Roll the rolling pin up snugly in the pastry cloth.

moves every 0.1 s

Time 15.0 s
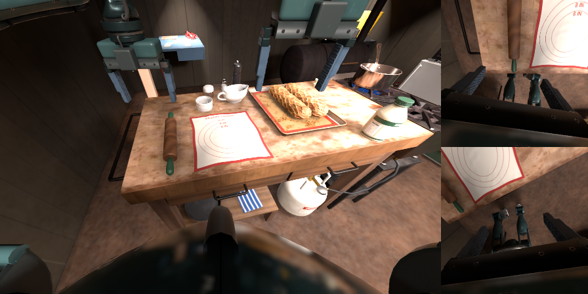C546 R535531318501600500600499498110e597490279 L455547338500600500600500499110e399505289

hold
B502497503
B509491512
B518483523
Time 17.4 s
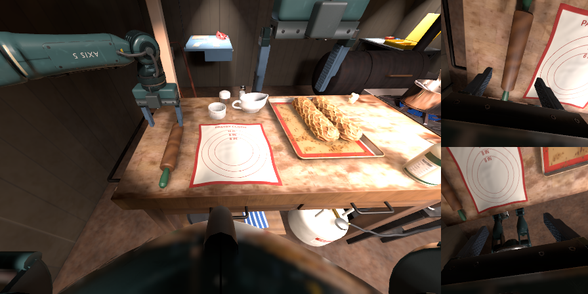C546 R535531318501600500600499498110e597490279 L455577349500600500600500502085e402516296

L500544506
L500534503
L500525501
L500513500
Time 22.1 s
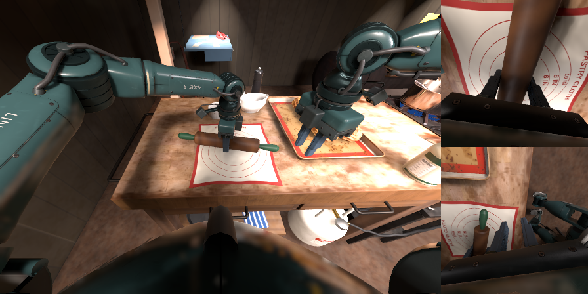C546 R555569313500600500526500403026e615503270 L508596344500600500515500599049e443523309

R511520497500521500500e511516497 L522510498500483500500
R509517497500517500500e509516498 L516514498500490500500
R507513498500513500500e507512498 L509517499500495500500
R505509498500509500500 L504516500
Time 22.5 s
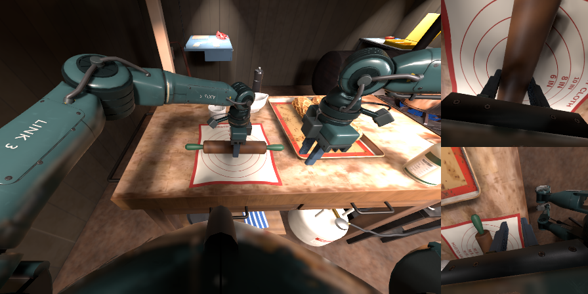C546 R559576312500600500501500400026e619509269 L514603344500600500501500600049e451527310

R502504499 L501509500
R500501500500501500500 L500502500
hold
hold
L500500500500500500519
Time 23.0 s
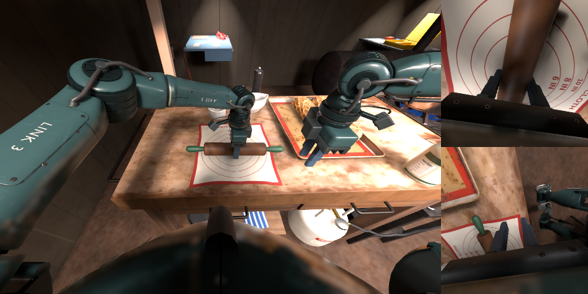C546 R560577312500600500499500400026e620509269 L515604344500600500501500600049e452529310

L500499500
L500497500
L500494500
R496502500 L499485500
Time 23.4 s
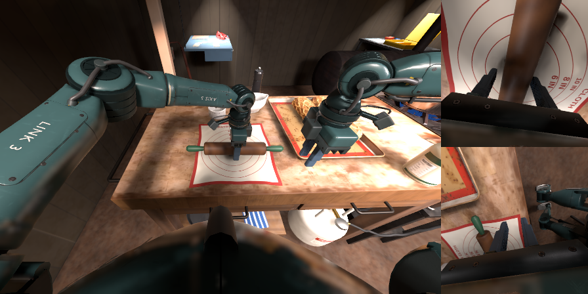C546 R560577312500600500499500400026e620509269 L515603344500600500501500600068e451528310

R492505500 L499476499
R489508501 L496468495
R488510501 L491466490
R485511501 L481477479e474476495
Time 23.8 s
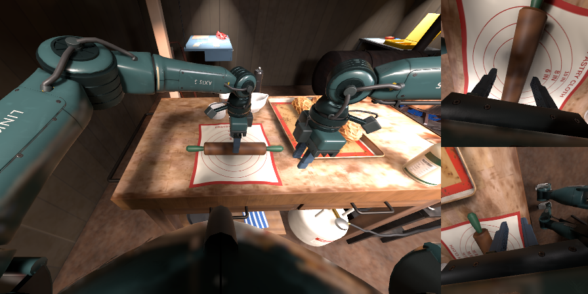C546 R555580312500600500499500400026e617509273 L513590342500600500501500600068e447520309

R483512502500499500500 L473492469
R482513502 L469500464500499500500
R483512502 L469503464
R485511501 L469504464
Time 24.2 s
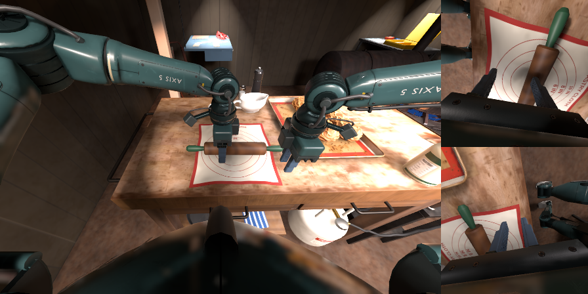C546 R548585313500600500500500400026e611508280 L500588327500600501500499600068e431512306

R486510501 L470504466
R489509501 L475502472
R491507501e491498508 L482502479
R495503501 L490501488
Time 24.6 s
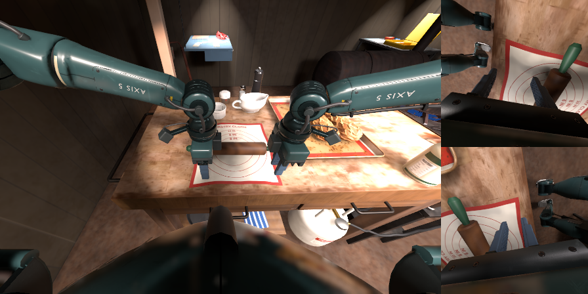C546 R542589314500600500500500400026e607509285 L489590315500600501500499600068e419510302

R499501500
hold
hold
R500509501 L500510500499500500460
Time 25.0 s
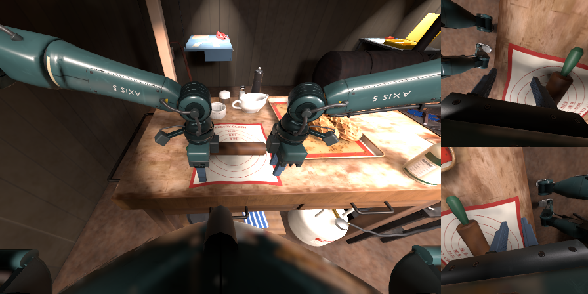C546 R542590314500600500500500400026e606508285 L488590314500600501500499600068e418510302

R500518501 L500519500500500500460
R500524502 L501524501500500500463e506509505
R500525502 L501525501e508511506
R500523501e501520507 L500523501e505511506
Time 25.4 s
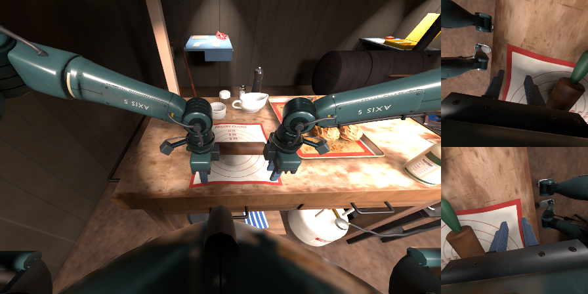C546 R542599314500600500500500400026e605513289 L488599314500600500500500600036e421514304

R500519501 L500519501
R501514501 L500514501
R500510500 L500510500
R500508500 L500508500
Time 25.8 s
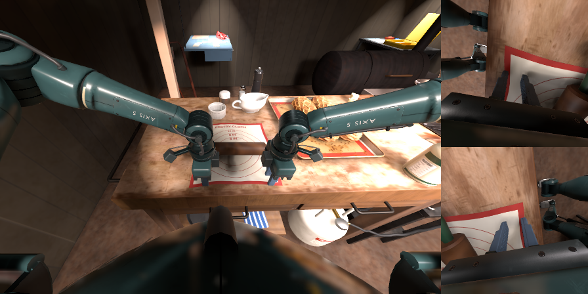C546 R542606315500600501500501400026e605518291 L488606314500600500500500600026e422518305

R500509499 L500509500
R500510499
hold
hold
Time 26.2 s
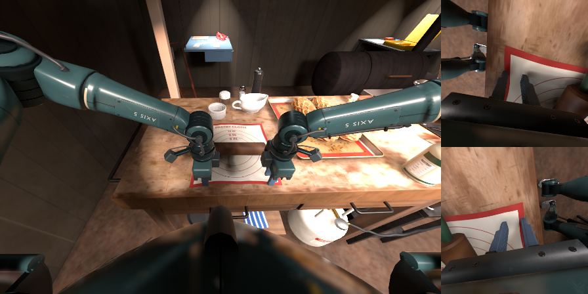C546 R542606315501600501500501400026e605519291 L488606315500600500500500600026e422518306

R500507501499500501494 L500506502500500500494
R500504503 L500504504
R500503506500500500494 L499503505500500500494
R500503506500500500494 L499503506
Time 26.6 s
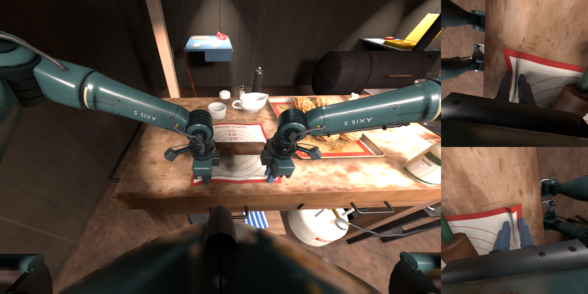C546 R542606316500600500500500400015e605519291 L489606316500600500500500600015e422518306

R501504506500500500494 L499503506500499500494
R501504505500500500495 L499503506
R500503504500500500496 L499503503500500500497
R500503502500500500497
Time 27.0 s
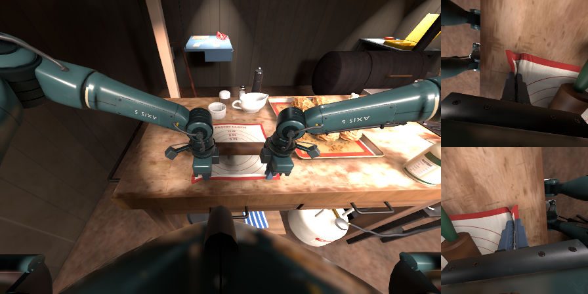C546 R542606318500600500500500400003e604519292 L488606317500600500500500600003e422519306

R500504501500500500497 L499503501500500501497
hold
hold
R501496501 L499496501500500500504
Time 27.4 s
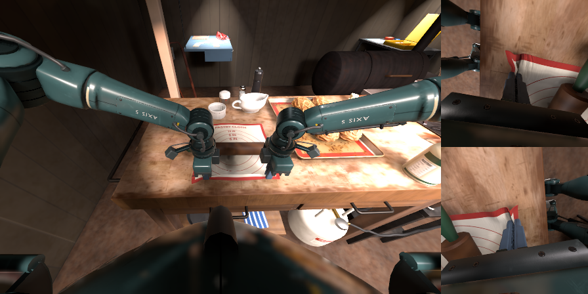C546 R542606318500600500500500400002e604519292 L488606317500600500500500600002e422519306

R501488502500500500504 L499488503
R500479504 L500478504
R500475506 L500473506
R500475511 L500474511499500500500
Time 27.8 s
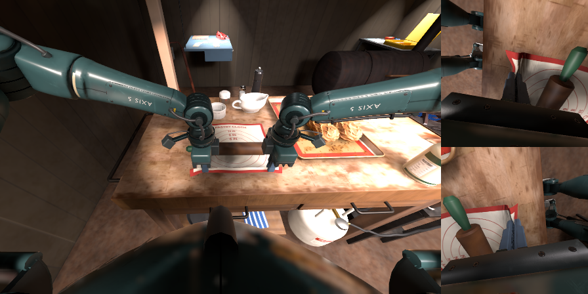C546 R542598320500600500500500400002e605516290 L488598319500600500500500600002e420515304

R500476516499500500500 L500476517498500500500
R500479521498500500500e493491502 L500479522498500500500
R500482524498500500500 L500482525498500500500
R500485526498500500500 L500484526498500500500
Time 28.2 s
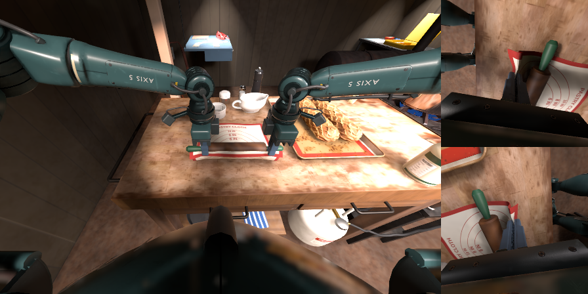C546 R542587329500600497500497400002e603512290 L488587329500600497500503600002e421513304

R500488528498500500500 L500487527498500500500e509498502
R500491529498500499500 L500491529498500501500
R500494529497500499500 L500495530497500501500
R500500529497500500500 L500500529497500500500
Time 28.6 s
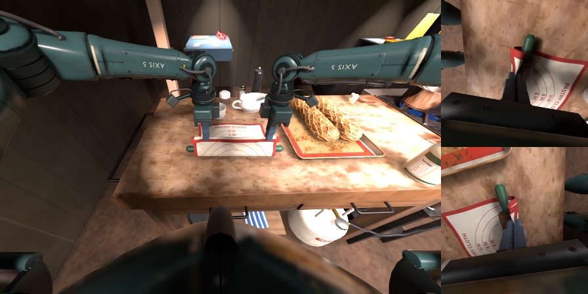C546 R542583342500600492500492400002e596513295 L488583342500600492500508600002e426514305

R500505529497500500500 L499505529497500500500
R500509528497500500500 L499510529497500500500
R500513527498500500500 L500513527498500500500
R500516523499500500500 L500516523499500500500
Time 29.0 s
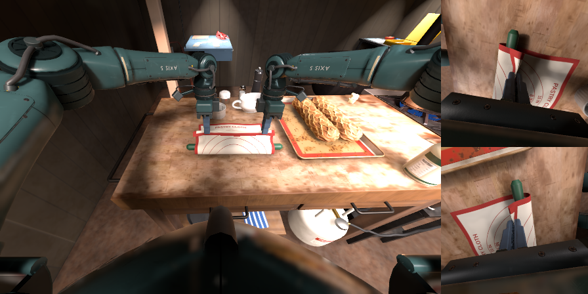C546 R542588354500599488500488401002e588519301 L488588354500599488500512599002e435521309

R500516518499500500500 L500517519499500500500
R500514514499500499500 L500515515499500500500
R500511510 L500511511
R500506505500500500500 L500506506
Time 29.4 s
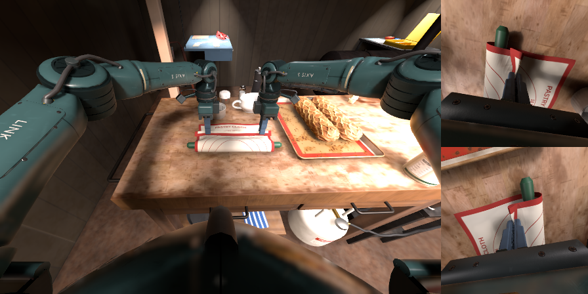C546 R542593360500599486500486401002e582524305 L488594360500599486500514599002e441528310

R500502502
hold
hold
hold
